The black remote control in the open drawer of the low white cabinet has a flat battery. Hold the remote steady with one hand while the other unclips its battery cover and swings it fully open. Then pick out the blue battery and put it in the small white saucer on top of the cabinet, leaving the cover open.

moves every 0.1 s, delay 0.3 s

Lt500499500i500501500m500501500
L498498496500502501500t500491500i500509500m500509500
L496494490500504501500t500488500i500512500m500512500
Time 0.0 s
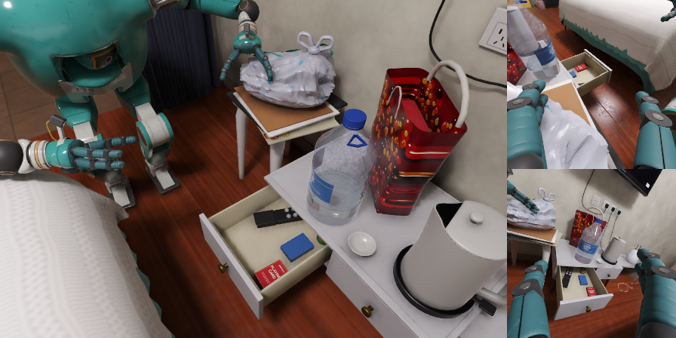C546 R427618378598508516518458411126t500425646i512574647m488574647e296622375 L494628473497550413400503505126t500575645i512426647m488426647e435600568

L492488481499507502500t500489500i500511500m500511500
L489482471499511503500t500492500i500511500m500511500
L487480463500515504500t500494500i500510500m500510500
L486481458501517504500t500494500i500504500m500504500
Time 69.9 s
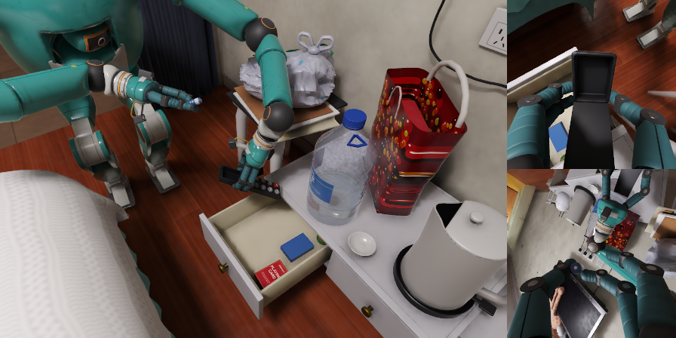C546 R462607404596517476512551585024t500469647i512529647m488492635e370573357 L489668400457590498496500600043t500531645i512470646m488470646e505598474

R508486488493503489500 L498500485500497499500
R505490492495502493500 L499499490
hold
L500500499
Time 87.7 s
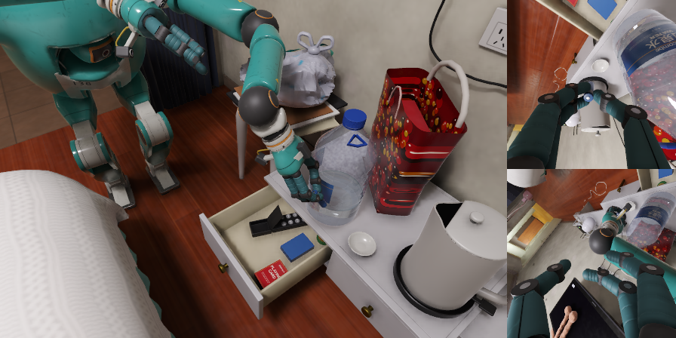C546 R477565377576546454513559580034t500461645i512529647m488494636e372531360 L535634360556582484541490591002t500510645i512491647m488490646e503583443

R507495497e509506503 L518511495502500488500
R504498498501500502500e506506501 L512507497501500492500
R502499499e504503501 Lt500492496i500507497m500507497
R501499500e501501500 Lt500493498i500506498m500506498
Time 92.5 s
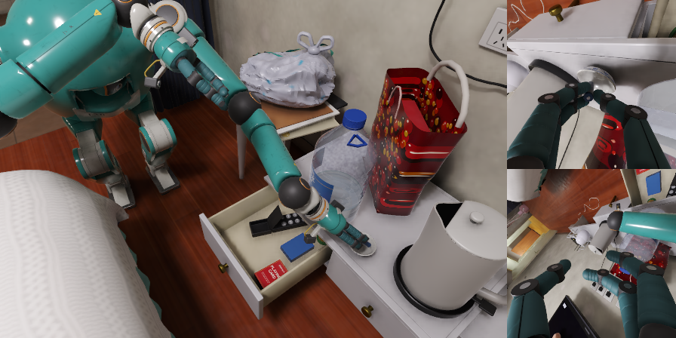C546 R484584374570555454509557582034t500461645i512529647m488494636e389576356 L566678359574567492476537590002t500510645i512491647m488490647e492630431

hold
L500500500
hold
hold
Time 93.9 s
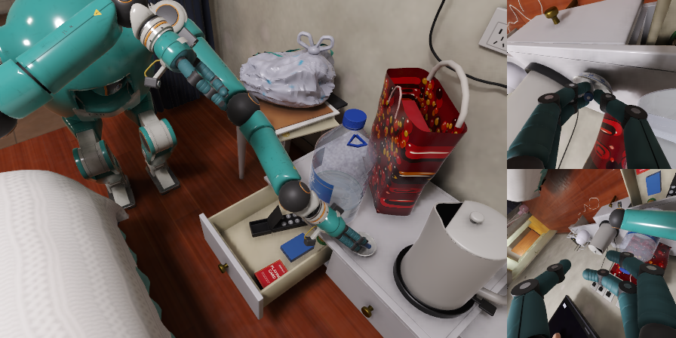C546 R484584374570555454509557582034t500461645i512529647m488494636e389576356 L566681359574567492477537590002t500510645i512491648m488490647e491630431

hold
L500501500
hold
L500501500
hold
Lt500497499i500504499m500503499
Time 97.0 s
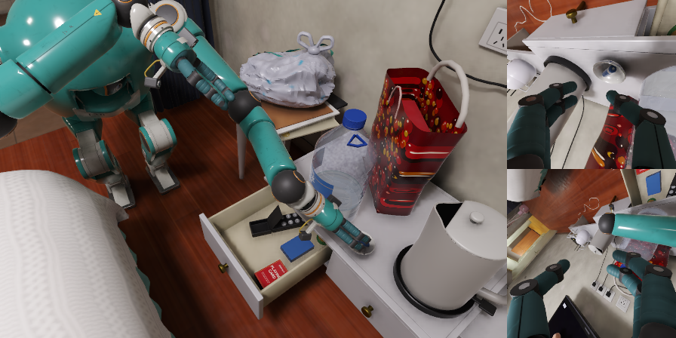C546 R484584374570555454509557582062t500458646i512540647m488535647e389576356 L560667354574567492477537590048t500534645i512468646m488468647e493628430

L480481491
L480481491
L481481491
L483482491
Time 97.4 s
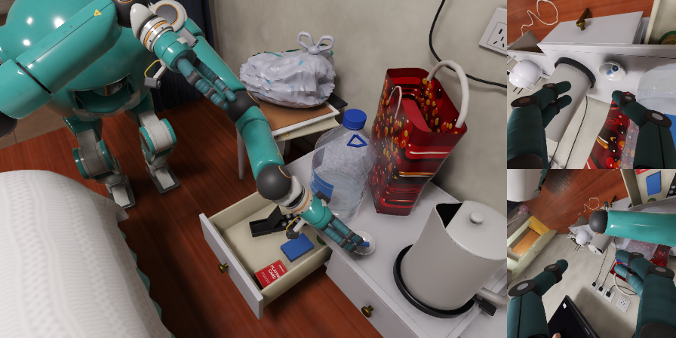C546 R484584374570555454509557582069t500456646i512543647m488543647e389576356 L552659351574567492477537590059t500539646i512462646m488462646e491627428

L485485493
L489490495
L493493496
L496497498
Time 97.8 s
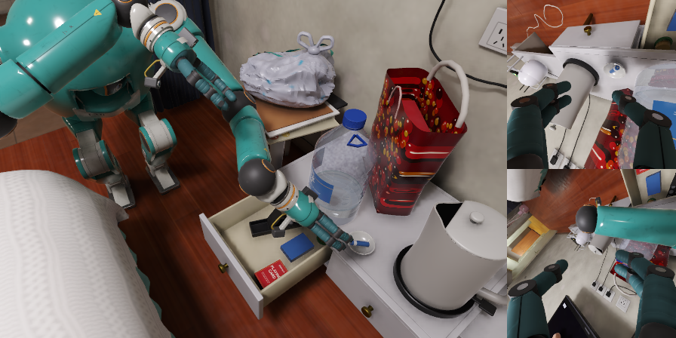C546 R484584374570555454509557582069t500456646i512543647m488543647e389576356 L544651347574567492477537590060t500539646i512462646m488462646e489625425

hold
hold
hold
hold
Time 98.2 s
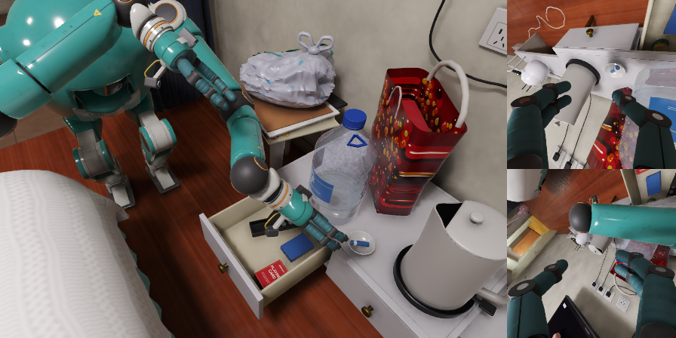C546 R484584374570555454509557582069t500456646i512543647m488543647e389576356 L541648345574567492476537590060t500539646i512462646m488462646e488624423

hold
hold
hold
hold
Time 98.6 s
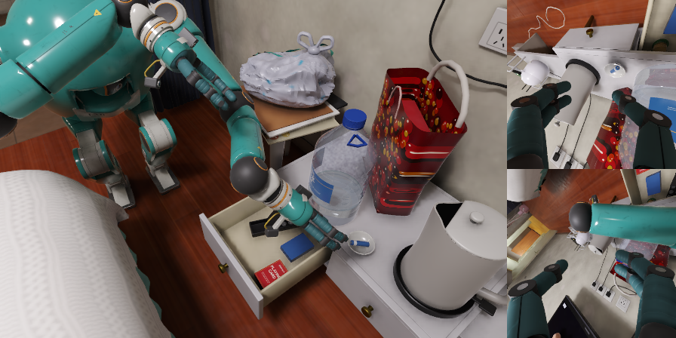C546 R484584374570555454509557582069t500456646i512543647m488543647e389576356 L541648345574567492476537590060t500539646i512462646m488462646e488624423

hold
hold
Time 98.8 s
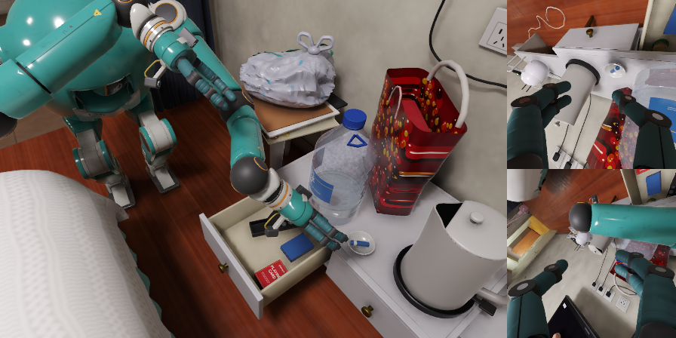C546 R484584374570555454509557582069t500456646i512543647m488543647e389576356 L541648345574567492476537590060t500539646i512462646m488462646e488624423

hold
hold
hold
hold
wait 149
done
